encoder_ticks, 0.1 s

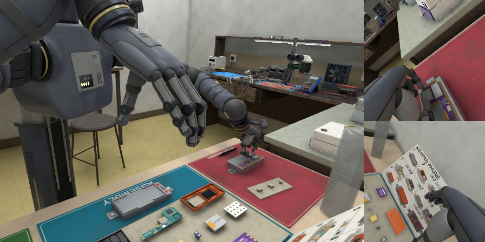R joints 73 62 -39 112 69 -98 38, 519 -323 1115, 0 0 -100, 100 0 0, 96, tips 15 -12 123, 21 106 124, 4 106 125, -13 107 122, -28 104 102. L joints 69 32 -85 79 38 -94 111, 628 259 813, 1 2 -100, -47 -88 -2, 15, tips 17 -26 107, 17 -68 108, 7 -43 74, -10 -41 65, -21 -40 58. Torso joints 661. Base. Camera 661 -616 1242, -32 88 -35, 93 36 4
2875,2754,1604,3322,2835,930,2476,96,15,-12,123,21,106,124,4,106,125,-13,107,122,-28,104,102,2837,2411,1083,2944,2483,974,3307,15,17,-26,107,17,-68,108,7,-43,74,-10,-41,65,-21,-40,58,661,0,0,2048

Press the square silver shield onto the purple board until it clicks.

2875,2754,1604,3322,2835,930,2476,96,15,-12,123,21,106,124,4,106,125,-13,107,122,-28,104,102,2838,2411,1083,2945,2483,973,3306,15,17,-26,107,17,-68,108,7,-43,74,-10,-40,65,-22,-40,59,661,0,0,2048
